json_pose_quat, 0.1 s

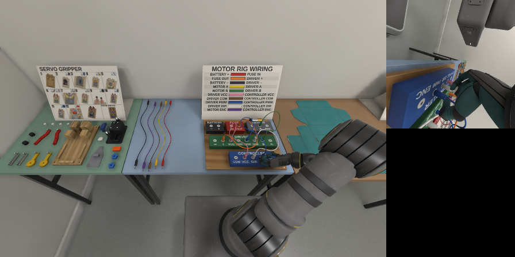R 352 -161 75, 76 27 -59, -37 93 -5, 13, tips 14 21 90, 14 57 91, 6 36 63. Base. Head 0 52. Camera 15 158 703, 62 0 -79, 0 -100 0
{"arm": {"position": [0.352, -0.161, 0.075], "rotation": [0.450, -0.179, 0.872, 0.065], "gripper": 0.013, "thumb": [0.014, 0.021, 0.090], "index": [0.014, 0.057, 0.091], "middle": [0.006, 0.036, 0.063]}, "base": [0.000, 0.000, 0.000], "head": [-0.001, 0.907]}

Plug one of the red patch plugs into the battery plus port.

{"arm": {"position": [0.341, -0.139, 0.131], "rotation": [0.408, -0.170, 0.895, 0.065], "thumb": [0.014, 0.022, 0.090], "index": [0.015, 0.057, 0.091], "middle": [0.006, 0.037, 0.062]}}
